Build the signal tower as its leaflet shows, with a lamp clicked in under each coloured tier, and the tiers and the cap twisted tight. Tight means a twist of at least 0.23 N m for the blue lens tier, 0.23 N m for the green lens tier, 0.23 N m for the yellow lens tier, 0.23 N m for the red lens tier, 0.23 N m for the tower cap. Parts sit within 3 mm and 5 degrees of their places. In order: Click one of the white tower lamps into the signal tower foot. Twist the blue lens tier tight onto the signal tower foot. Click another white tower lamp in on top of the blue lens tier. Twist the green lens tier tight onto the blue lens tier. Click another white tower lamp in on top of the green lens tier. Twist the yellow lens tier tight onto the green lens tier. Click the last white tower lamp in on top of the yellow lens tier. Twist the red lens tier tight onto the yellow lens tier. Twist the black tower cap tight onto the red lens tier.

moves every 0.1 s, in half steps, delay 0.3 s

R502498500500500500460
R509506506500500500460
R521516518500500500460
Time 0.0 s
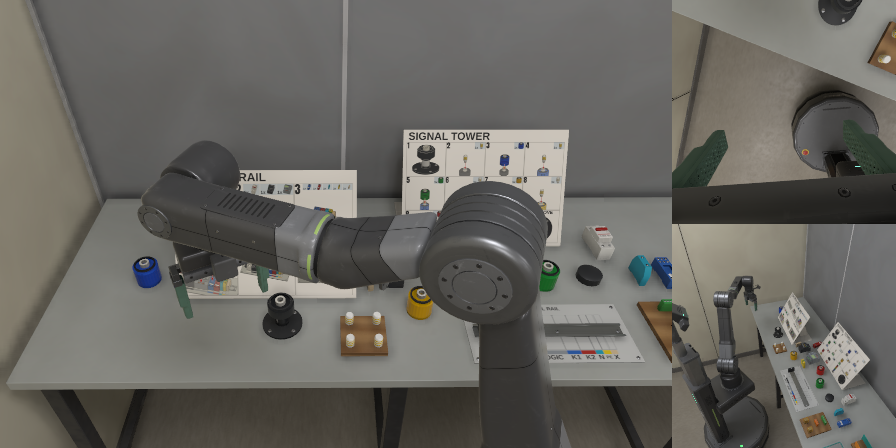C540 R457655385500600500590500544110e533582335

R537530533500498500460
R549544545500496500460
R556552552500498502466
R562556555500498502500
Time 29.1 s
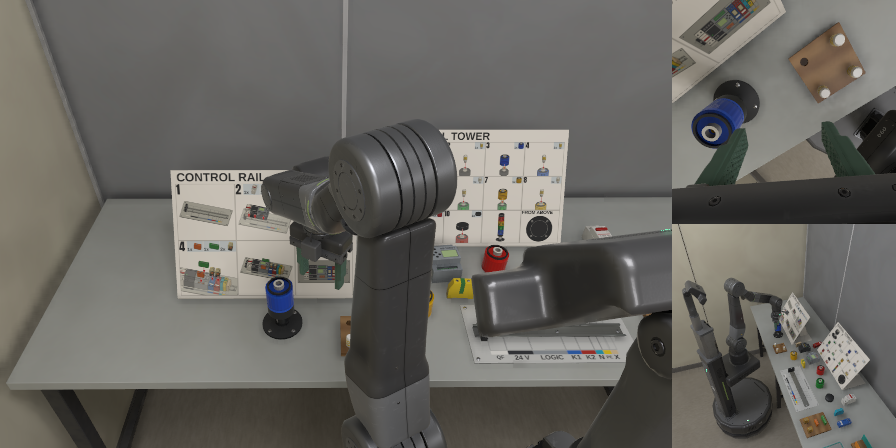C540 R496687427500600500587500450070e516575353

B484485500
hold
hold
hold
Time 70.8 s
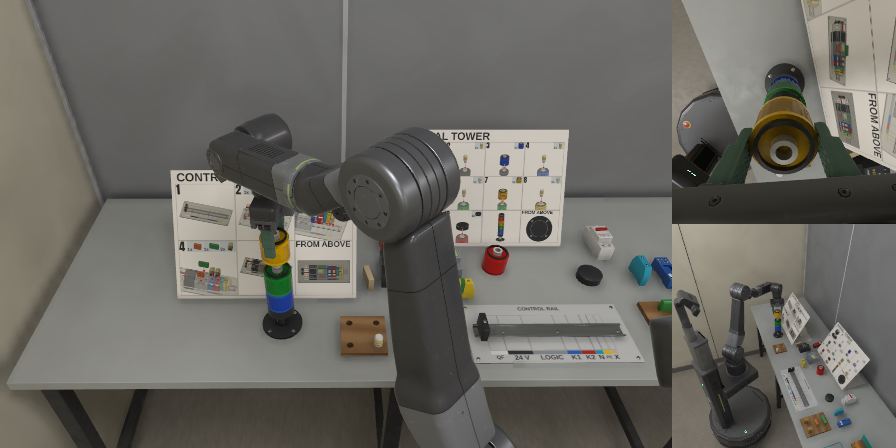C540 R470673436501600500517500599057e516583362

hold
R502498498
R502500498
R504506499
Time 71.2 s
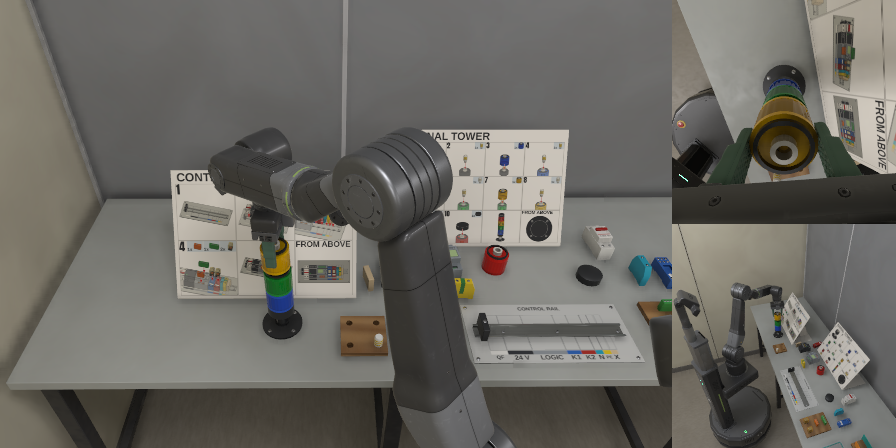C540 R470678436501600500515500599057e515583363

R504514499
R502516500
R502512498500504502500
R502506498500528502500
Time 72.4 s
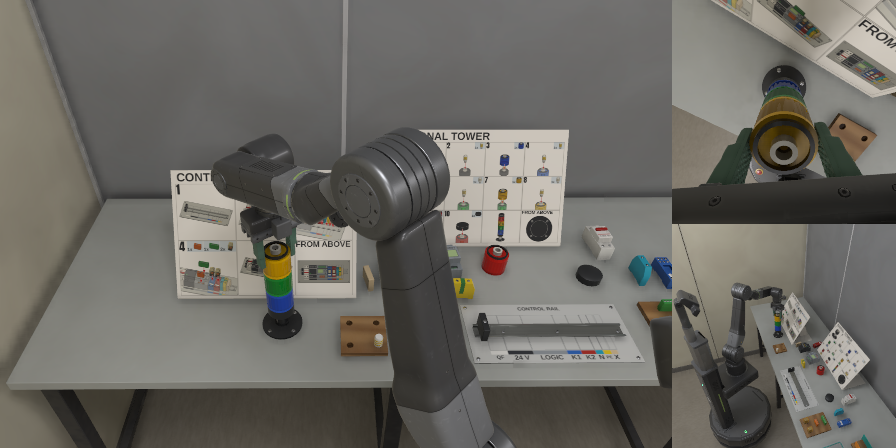C540 R470681436500600500588500548057e514584364

R502502498500554500500
R502502498500536500500
R502502498500524500500
R502500498500516500500
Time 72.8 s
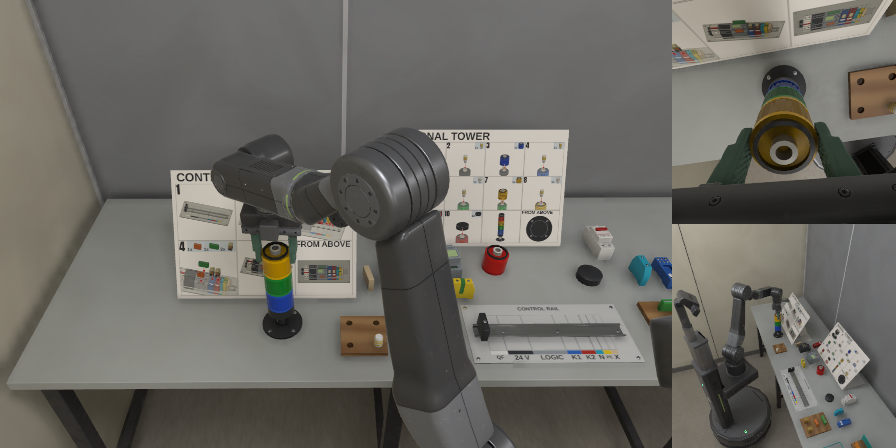C540 R470682436500600500599500488057e514584364

hold
hold
R502502500500508500514
hold
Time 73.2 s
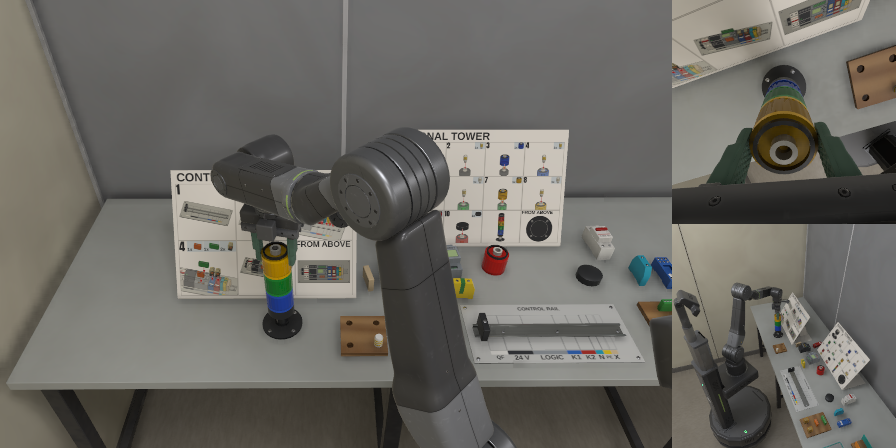C540 R470682436500600500597500476057e514584364

hold
R502500498
R502486498500502500500
R502466498500498500500
R509448493500492500500
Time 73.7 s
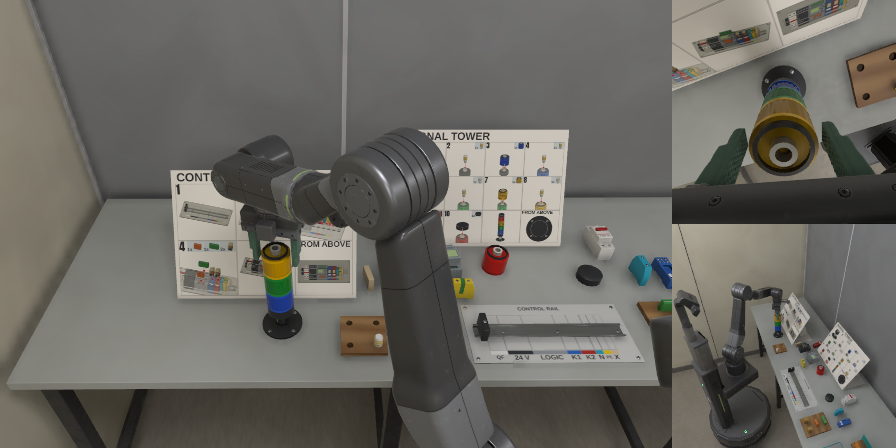C540 R470682436500600500597500474071e514584365

R518438487500490500500
R537448476500488500466
R555474463500484500500
R571500451500484500500
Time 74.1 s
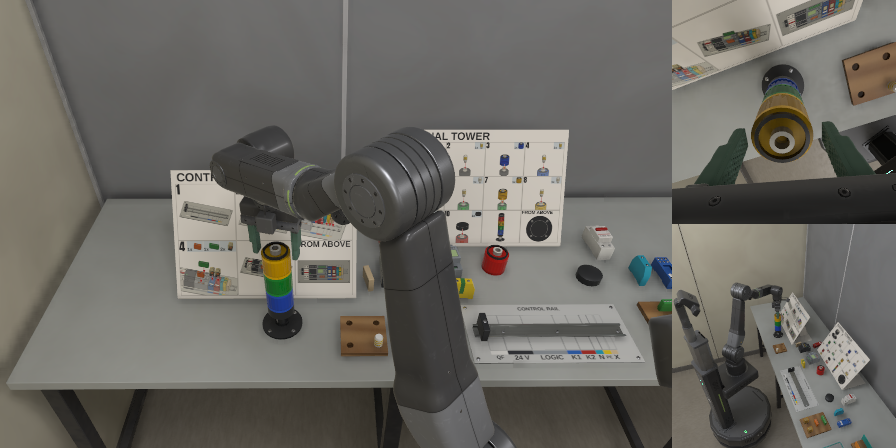C540 R471676436500600500597500476071e516583362

R578524446500486500500
R582540447500486500500
R583548453500484500500
R584554462500486500500
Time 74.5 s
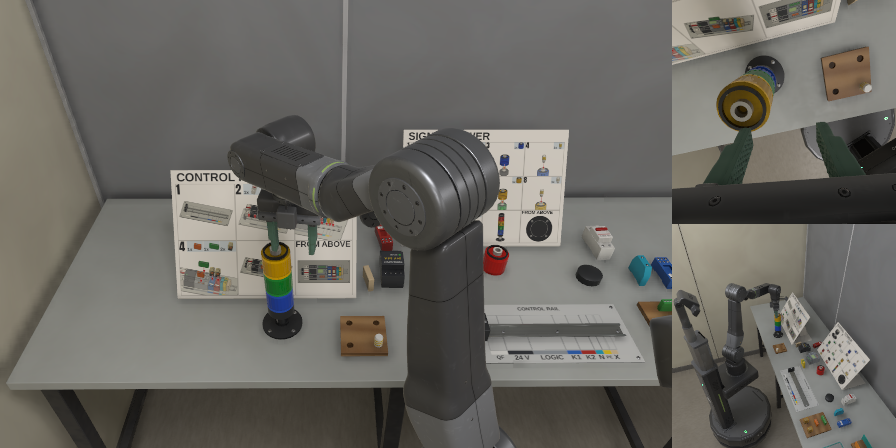C540 R482670428500600500599500487050e526578353

R584558472500488500500
R582564486500488498500
R577570501500486498500
R565572509500488498500
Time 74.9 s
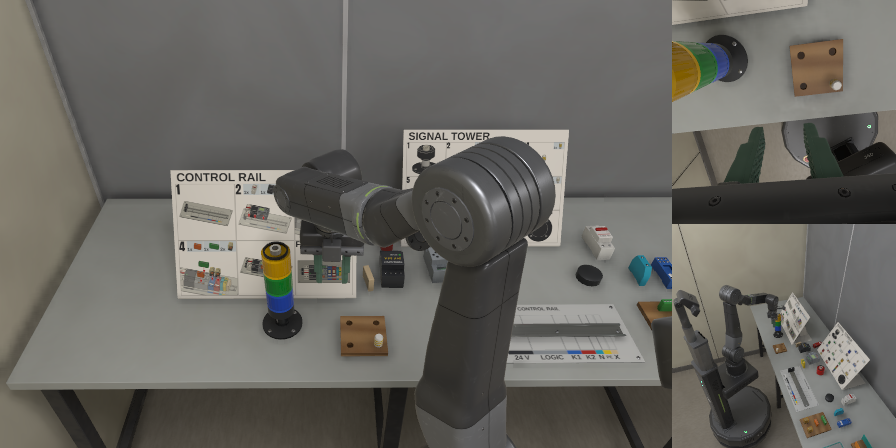C540 R500680418499600500600501498037e534576345

R551568511500490500500
R535564508500490500500
R522562504500490498500
R512552502500492498500
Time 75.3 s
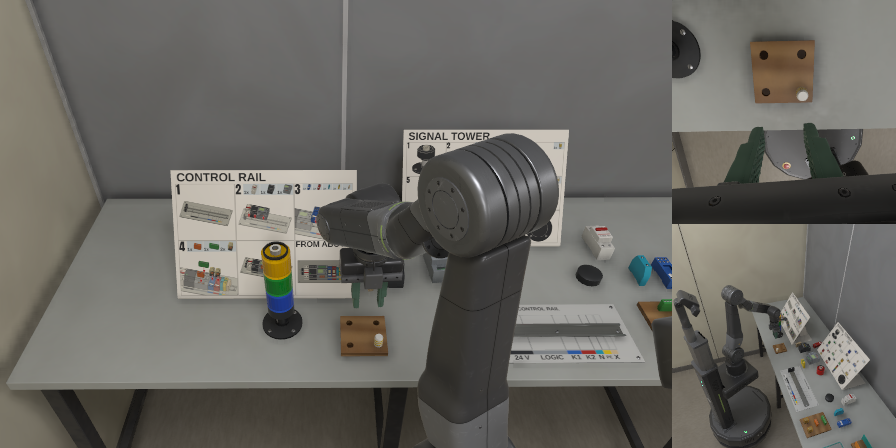C540 R517695417500600500600500508037e535576350

R506538501
R502524500502498500500
hold
hold
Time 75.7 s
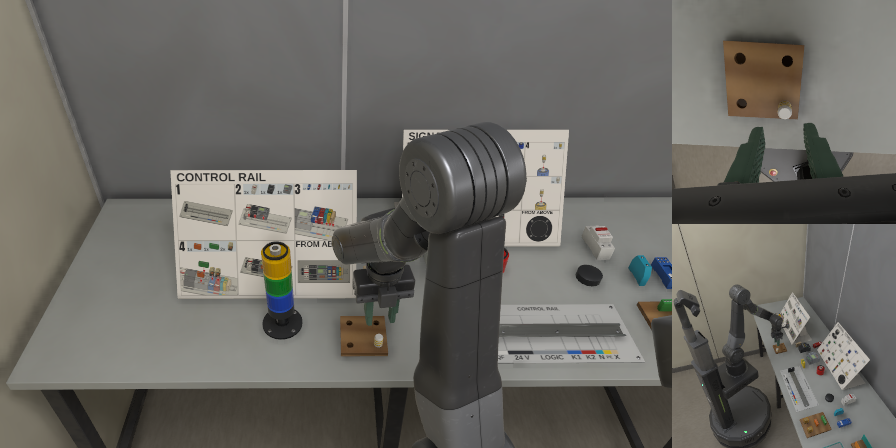C540 R523709419500600499599500515037e531579361

hold
hold
R498518498
R498536498
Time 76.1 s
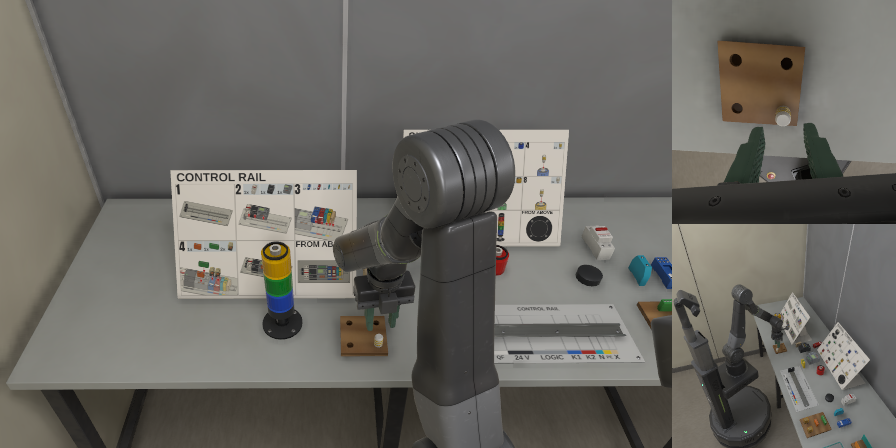C540 R523712419500600500599500516037e530580363

R500548498
R500550498
R500542498
R498528498
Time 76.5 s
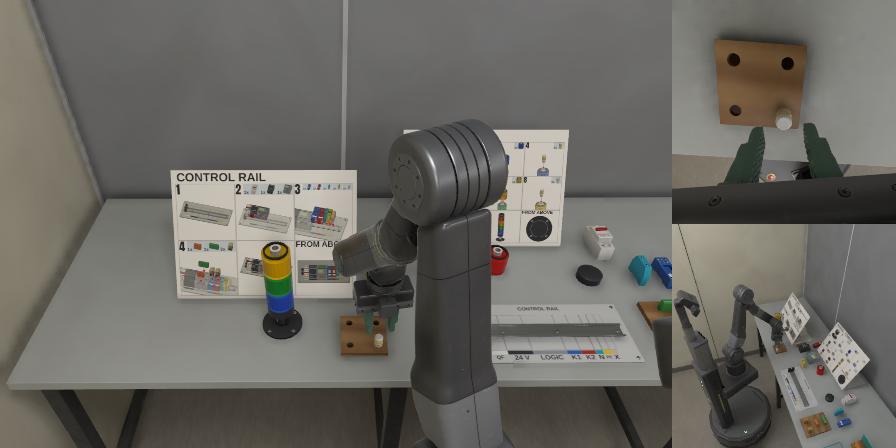C540 R523716419500600500599500516037e529581367

R500512498
R500502500
hold
R500500498500500500475
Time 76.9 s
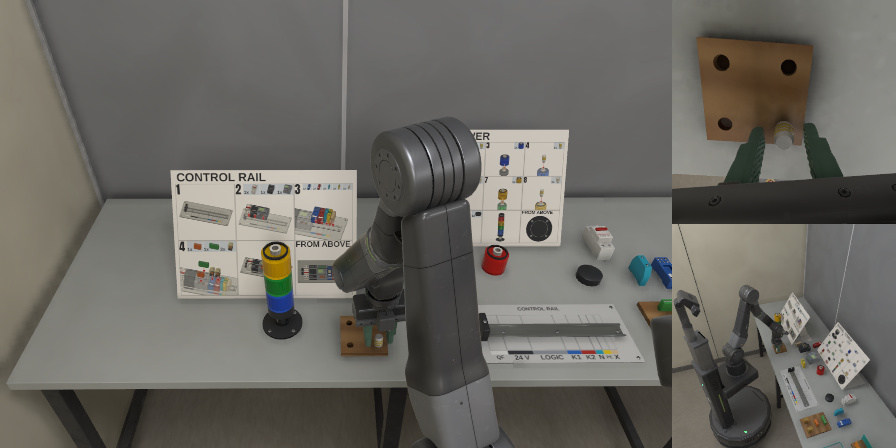C540 R523726419500600500599500516037e525585375

hold
hold
hold
R500498500
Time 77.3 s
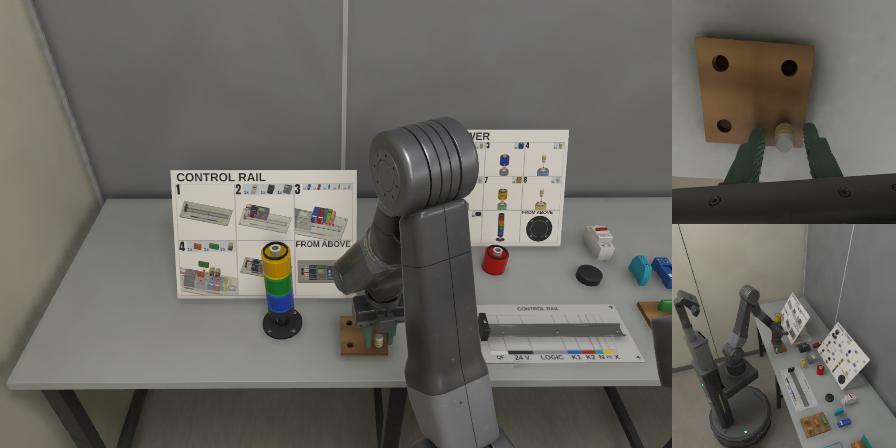C540 R523726419500600500599500516033e525586375

hold
R500498498500500500494
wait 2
R500478500
R500454500
R496428499
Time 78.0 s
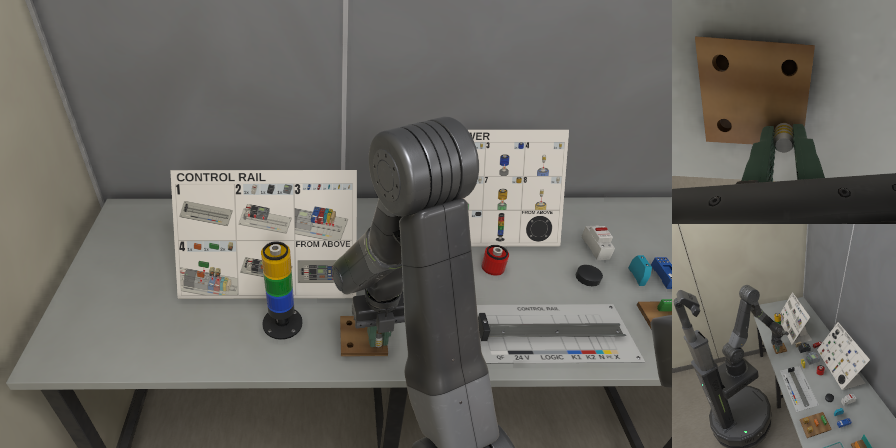C540 R523726419500600500599500516017e525586375

R489412502
R479404506
R468402511
R453408514500492500500
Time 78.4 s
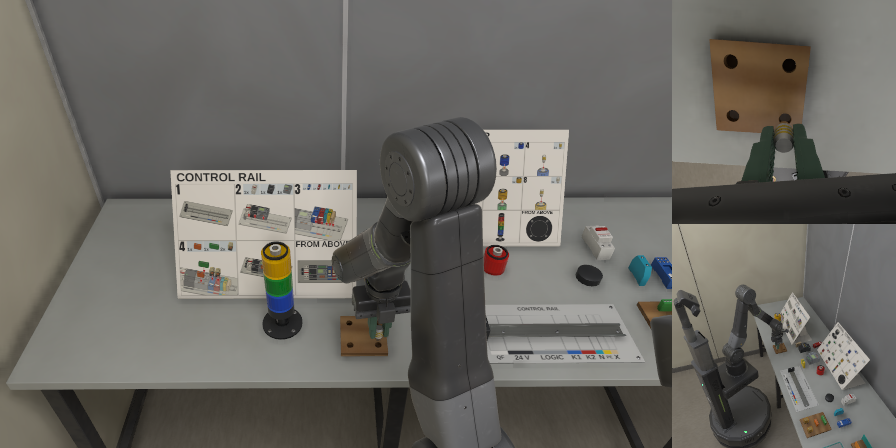C540 R522717419500600500599500516017e528582367

R442416518500484500500
R431424523498480500500
R425430526498480500500
R420436527500482502500
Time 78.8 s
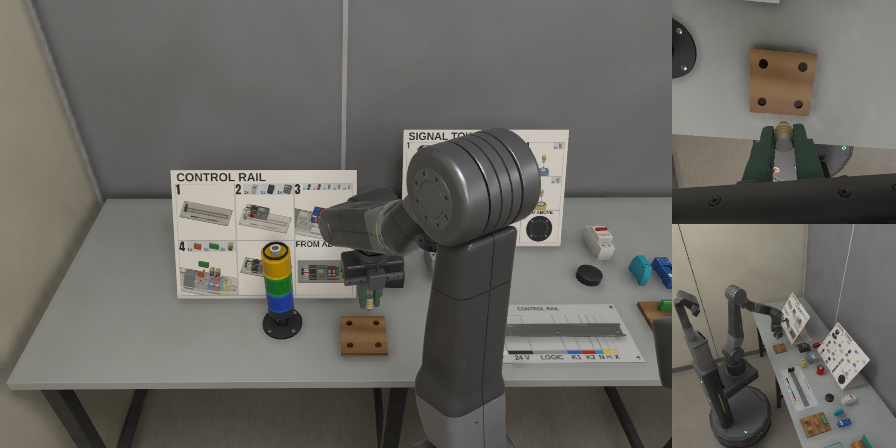C540 R515695421500600500598500518017e533577353

R418440527500482502500
R416442526500482500500
R416444526500484500500
R423448525500484502500
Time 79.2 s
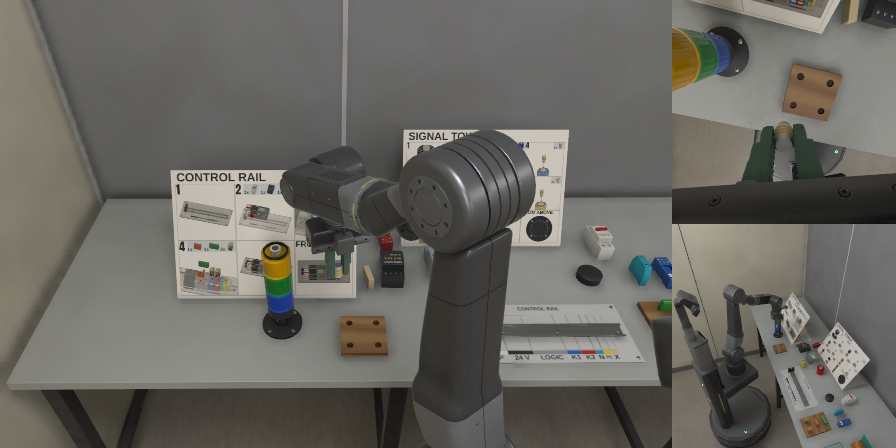C540 R499679427500600500595500532017e531577352

R431458523500482502500
R442476518500484500500
R457496513500488500500
R476512508502490502500
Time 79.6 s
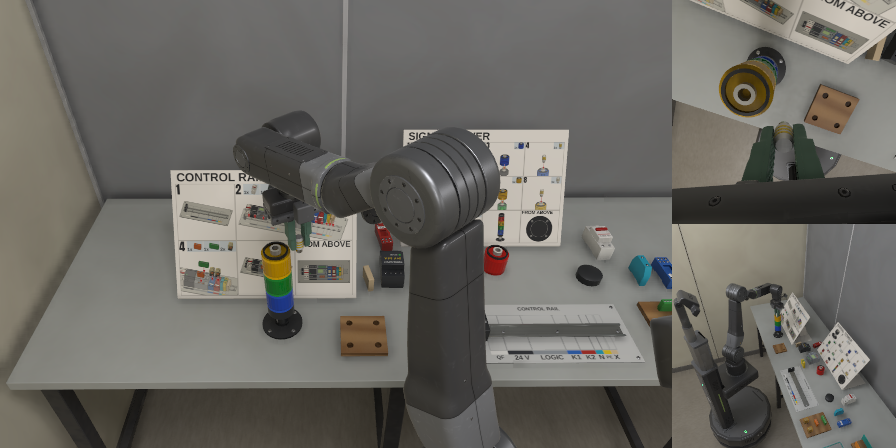C540 R480667433500600500589500545017e524579356

R491518503502494502500
R500514498500498500500
R500504498
hold
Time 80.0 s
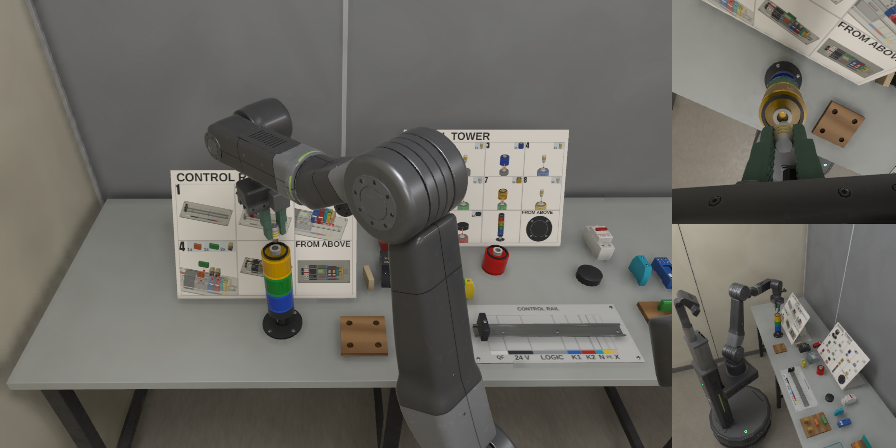C540 R470665436500600500584500554017e518582360

R502498498
hold
hold
R504498499
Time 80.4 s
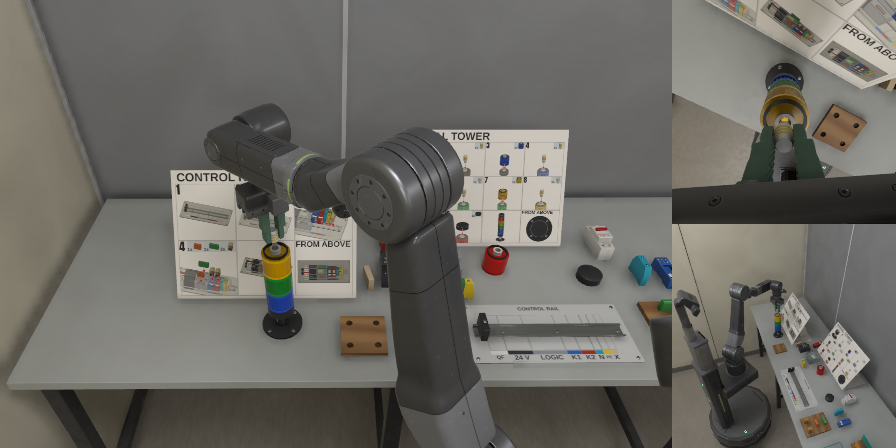C540 R470667436500600500584500555017e517582361

hold
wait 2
R503504496
R503510496
R501512496
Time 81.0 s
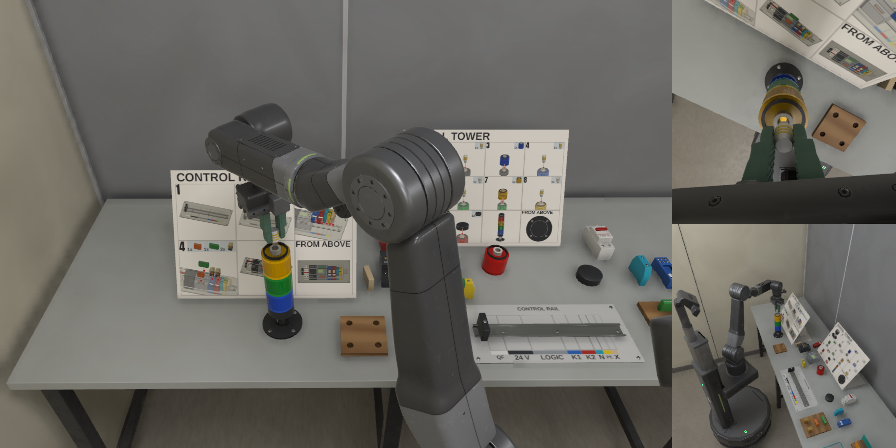C540 R470667436500600500584500554017e517582361

R500514498
R502516498
R502518498
R502516498
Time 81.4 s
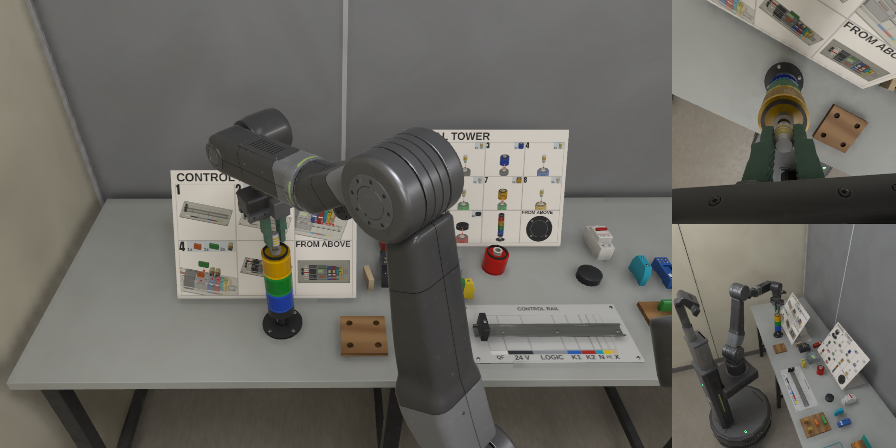C540 R470670436500600500584500554017e517582361

R502516498
R502520498
R502522498
hold
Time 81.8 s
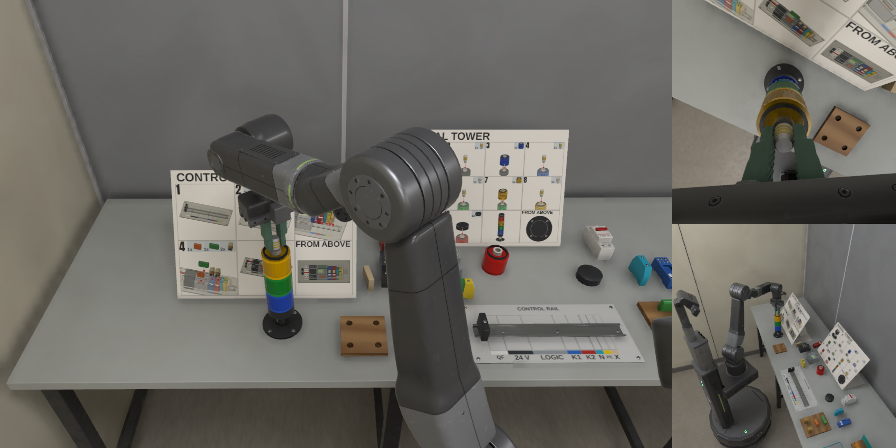C540 R470672436500600500584500555017e517582362

hold
R502508498
R502496498
R502494498
R503494496
hold
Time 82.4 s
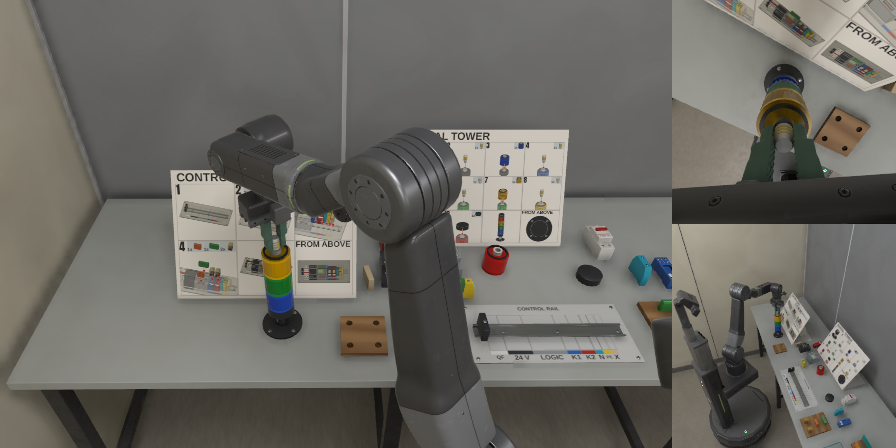C540 R470672436500600500584500554017e517582362

hold
R502498498500500500500
hold
hold
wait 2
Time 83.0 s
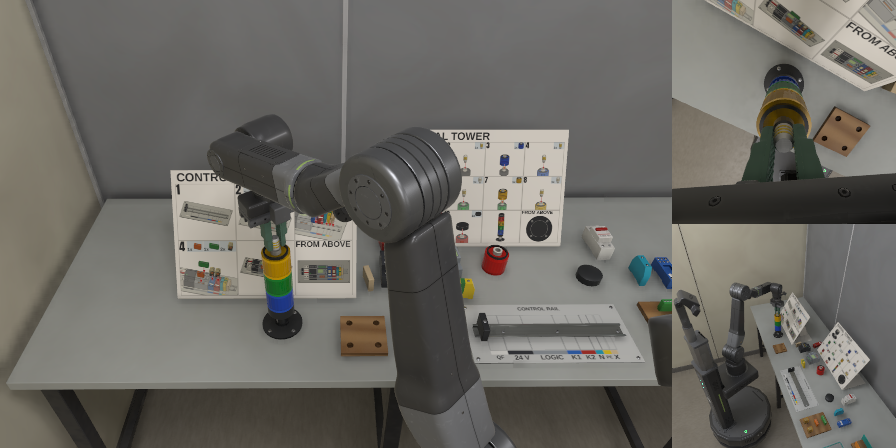C540 R470672436500600500584500555017e517582361

hold
hold
hold
R502498498500500500511
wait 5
R500500498500500500540
R502484498500498500540
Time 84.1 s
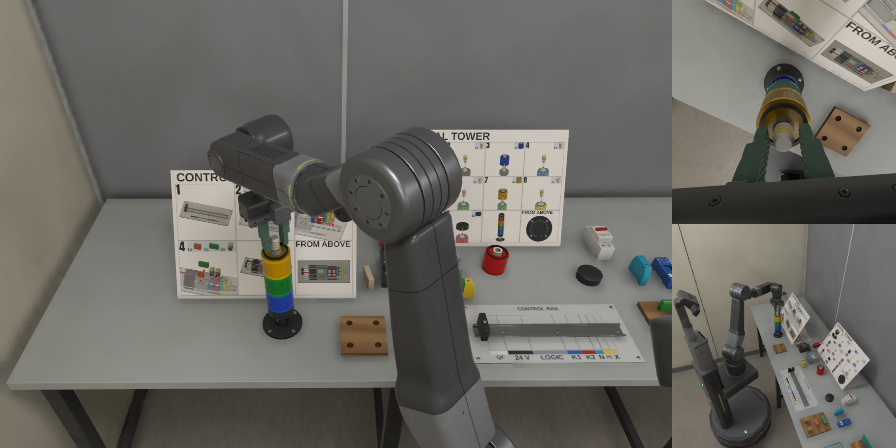C540 R470672436500600500584500555028e517582362

R504460499500496500525
R516448503500496500500
R533450510500494500500
R560470518500492500500
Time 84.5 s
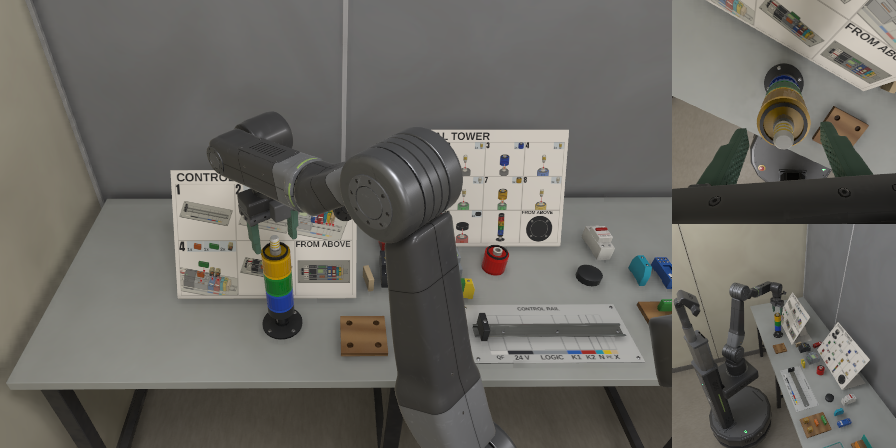C540 R470669436500600500583500555074e517582361

R585494527500492500500
R596514531500492500500
R600526533500492500500
R600532531500492500500
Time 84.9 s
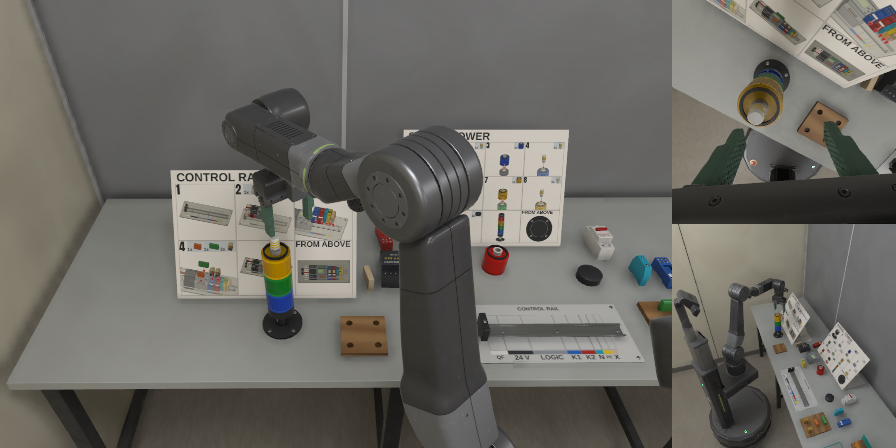C540 R480661439500600500580500560074e521581360

R600534531500492498500
R598534533500492498500
R598534533500492500500
R600532531500492500500
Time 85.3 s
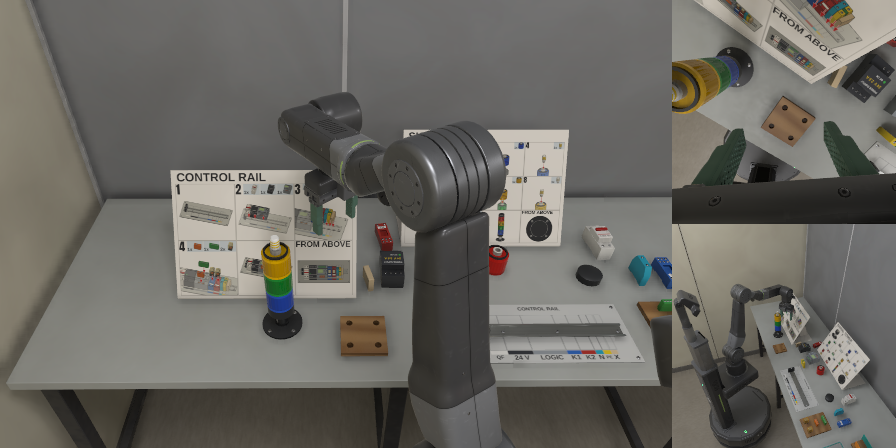C540 R502667447499600500576501564074e528580362

R600532531502492498500
R598534533502492498500
R598534533500492498500
R598532533500492498500
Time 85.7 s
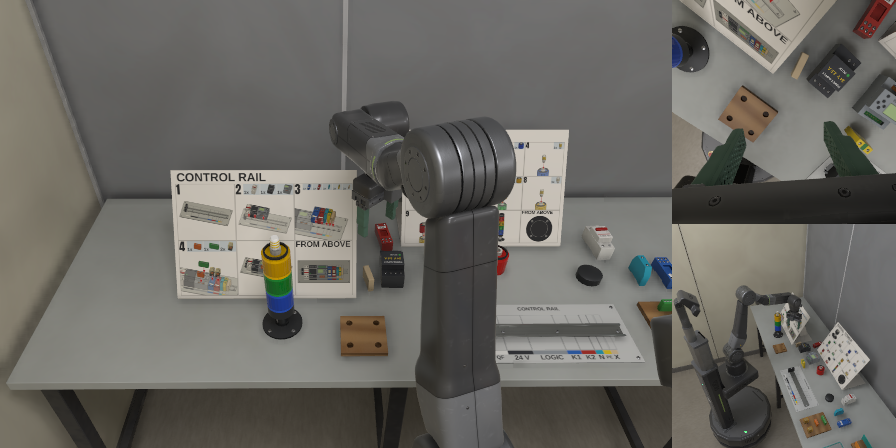C540 R524675454499600499572501569074e533581368

R598532531502492498500
R598532531502492500500
R598532531500492500500
R598534533500494498500
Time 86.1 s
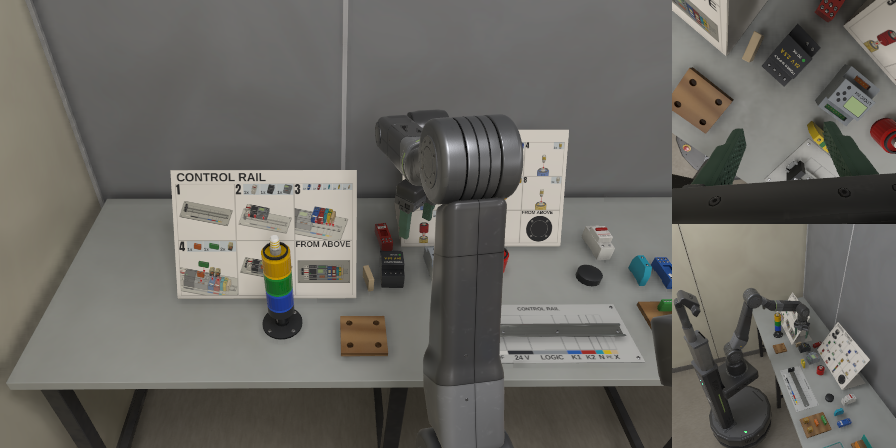C540 R546683462500600499568501574074e538585377

R596534533500494498500
R596532531502492498500
R598532531502492498500
R595532528500492500500
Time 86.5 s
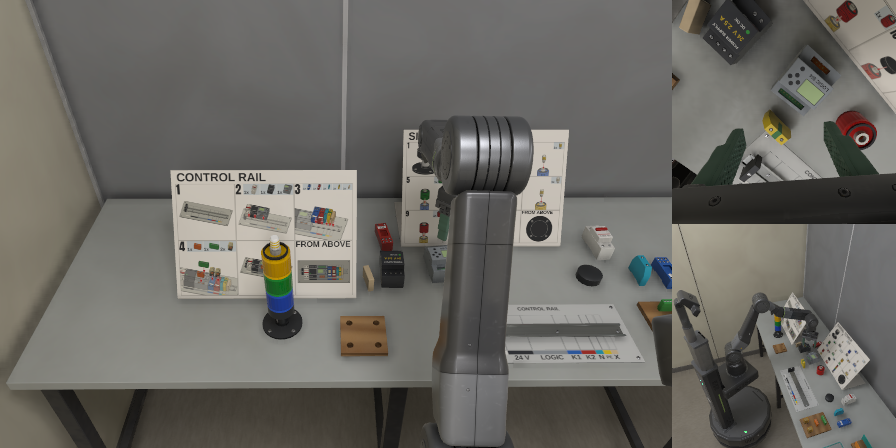C540 R568691470499600499563501577074e547590388

R589536527500492500500
R575538525502492498500
R556540518502494498500
R535538510500496498500
